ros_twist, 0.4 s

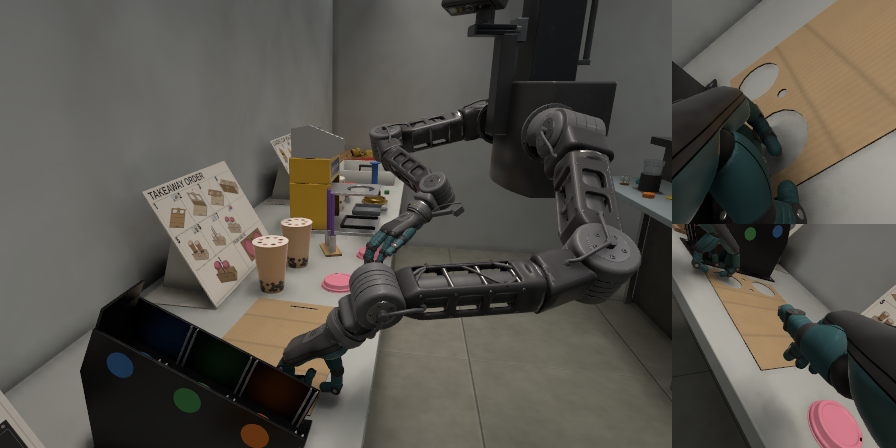R 381 199 837, 18 21 -96, 84 48 26, 0, tips 55 102 78, 21 102 125, 4 102 125, -13 103 122. L 555 552 764, 0 -1 -100, -97 23 0, 15, tips 17 -25 106, 17 -68 107, 6 -43 74, -10 -40 66. Camera 515 1173 1246, 0 -96 -30, -100 0 0

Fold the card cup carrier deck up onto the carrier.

right_twist: {linear: {x: 0.000, y: 0.000, z: 0.000}, angular: {x: 0.00, y: 0.00, z: 0.00}}
right_gripper: {position: 0.000}
right_thumb: {thumb_x: 0.000, thumb_y: 0.000, thumb_z: 0.000}
right_index: {index_x: 0.000, index_y: 0.000, index_z: 0.000}
right_middle: {middle_x: 0.000, middle_y: 0.000, middle_z: 0.000}
right_ring: {ring_x: 0.000, ring_y: 0.000, ring_z: 0.000}
left_twist: {linear: {x: 0.000, y: 0.000, z: -0.043}, angular: {x: 0.00, y: 0.00, z: 0.00}}
left_gripper: {position: 0.016}
left_thumb: {thumb_x: 0.000, thumb_y: 0.000, thumb_z: 0.000}
left_index: {index_x: 0.000, index_y: 0.000, index_z: 0.000}
left_middle: {middle_x: 0.000, middle_y: 0.000, middle_z: 0.000}
left_ring: {ring_x: 0.000, ring_y: 0.000, ring_z: 0.000}
